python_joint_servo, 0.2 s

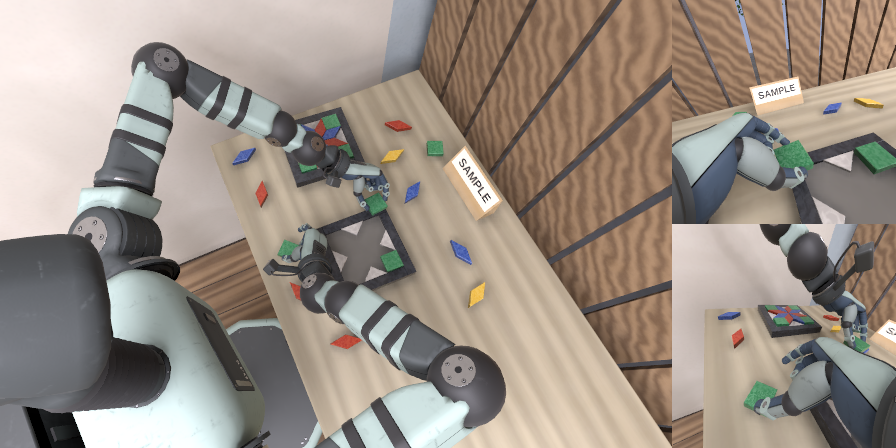R joints 102 7 58 122 12 34 -14, 322 157 71, -30 52 -80, 86 51 0, 40, tips 13 3 105, 12 75 105, 5 36 62, -8 34 55. L joints 107 53 43 108 3 5 -31, 529 139 74, -4 -65 -76, -100 7 -1, 23, tips 12 -14 104, 12 -61 105, 5 -38 53, -9 -36 47. Torso joints 758. Base. Camera 234 -135 906, 21 31 -93, 83 -56 0
right.servo_j([1.778, 0.116, 1.007, 2.122, 0.217, 0.598, -0.247])
right.gripper.move(0.040)
right.move_thumb(0.013, 0.003, 0.105)
right.move_index(0.012, 0.075, 0.105)
right.move_middle(0.005, 0.036, 0.062)
right.move_ring(-0.008, 0.034, 0.055)
left.servo_j([1.875, 0.918, 0.753, 1.883, 0.050, 0.083, -0.546])
left.gripper.move(0.023)
left.move_thumb(0.012, -0.014, 0.104)
left.move_index(0.012, -0.061, 0.105)
left.move_middle(0.005, -0.038, 0.053)
left.move_ring(-0.009, -0.036, 0.047)
torso.move(0.758)
base.move(0.000, 0.000, 0.000)

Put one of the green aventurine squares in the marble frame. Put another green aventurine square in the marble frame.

right.servo_j([1.750, 0.077, 1.000, 2.090, 0.189, 0.576, -0.294])
right.gripper.move(0.041)
right.move_index(0.013, 0.075, 0.105)
left.servo_j([1.845, 0.868, 0.749, 1.876, 0.013, 0.025, -0.603])
left.gripper.move(0.008)
left.move_thumb(0.014, -0.026, 0.102)
left.move_index(0.014, -0.050, 0.103)
left.move_ring(-0.009, -0.037, 0.047)
